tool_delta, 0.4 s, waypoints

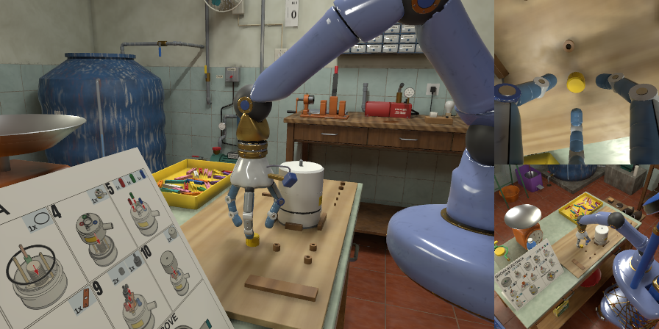R 14 312 722, 1 100 0, -93 1 -36, 58, tips 0 -37 146, 32 18 146, -32 18 146. Base. Camera 371, 0 25 97, 100 -1 0

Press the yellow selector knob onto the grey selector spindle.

R500499521500500500470t500516500i486492500m514492500 B500500500
